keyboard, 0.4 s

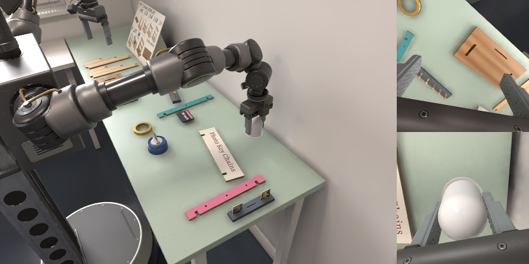R 166 637 796, 0 100 0, 82 0 57, 53. L -407 375 1065, 0 100 0, -80 -1 59, 110. Camera 710, -4 63 78, 100 6 0

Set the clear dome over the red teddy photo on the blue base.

R> a89 r23 s2 q6 x3
